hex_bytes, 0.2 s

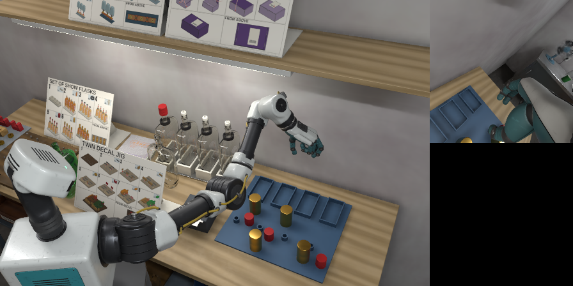R 228 983 1080, 0 100 0, 98 0 -19, 48, tips 15 15 124, 24 79 125, 6 78 125, -10 40 66, -21 39 60. Base. Camera 1328, -5 65 76, 100 8 0

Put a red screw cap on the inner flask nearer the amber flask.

8027F27FA8008008007DC80080080080080080080080080080080080080080080071A699714
